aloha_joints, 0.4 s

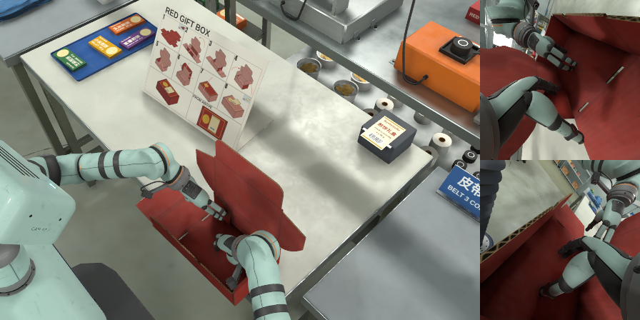R joints 41 33 -47 101 87 -76 -13, 416 -31 814, 4 1 -100, 4 100 1, 70, tips 13 -2 104, 18 80 105, 4 80 105. L joints 30 39 -33 111 73 -72 -19, 463 105 846, 35 1 -94, -17 98 -5, 81, tips 13 11 103, 18 -89 104, 4 -89 105. Torso joints 255. Base. Camera 87 -444 1870, 42 46 -78, 73 -68 -1
[0.531, 0.672, -0.574, 1.934, 1.278, -1.255, -0.324, 1.00, 0.013, 0.011, 0.103, 0.018, -0.089, 0.104, 0.004, -0.089, 0.105, 0.724, 0.576, -0.820, 1.757, 1.527, -1.321, -0.218, 0.87, 0.013, -0.002, 0.104, 0.018, 0.080, 0.105, 0.004, 0.080, 0.105, 0.255, 0.000, 0.000, 0.000]

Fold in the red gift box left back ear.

[0.571, 0.768, -0.546, 2.055, 1.395, -1.342, -0.189, 1.00, 0.013, 0.010, 0.103, 0.018, -0.089, 0.104, 0.004, -0.091, 0.105, 0.710, 0.568, -0.820, 1.733, 1.521, -1.306, -0.248, 0.85, 0.014, 0.002, 0.105, 0.018, 0.081, 0.105, 0.003, 0.086, 0.106, 0.254, 0.000, 0.000, 0.000]
